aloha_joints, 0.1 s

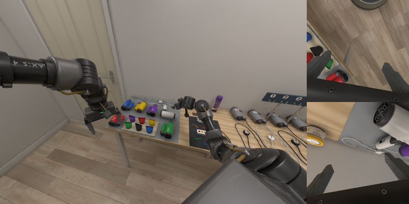R joints 21 35 17 97 -54 -67 46, 612 -573 127, 70 -34 -63, 19 94 -30, 110. L joints 128 -10 -129 85 -47 41 -172, 527 -20 258, 0 0 -100, 0 100 0, 110. Torso joints 732. Camera 126 -45 642, 70 -41 -58, -50 -86 0
[2.229, -0.172, -2.244, 1.479, -0.820, 0.712, -3.010, 1.00, 0.362, 0.618, 0.294, 1.697, -0.938, -1.161, 0.799, 1.00, 0.732]

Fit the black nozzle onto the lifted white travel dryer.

[2.228, -0.171, -2.244, 1.480, -0.819, 0.710, -3.009, 1.00, 0.456, 0.460, 0.329, 1.683, -0.855, -1.381, 0.845, 1.00, 0.733]
